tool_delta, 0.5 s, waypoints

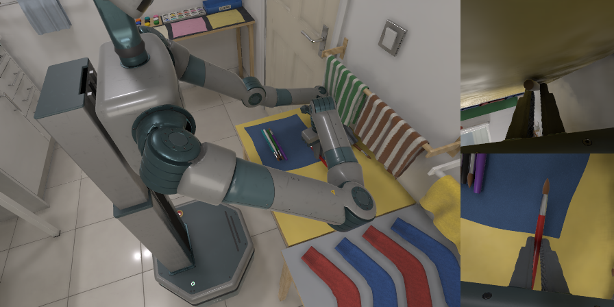R 278 821 642, 14 99 6, 92 -15 37, 11. L 449 864 735, 46 36 -81, 89 -12 45, 10. Base. Camera 1641, -7 77 63, 100 9 0

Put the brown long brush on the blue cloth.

R618429493515499509498 L500499500500500500498 B500500500
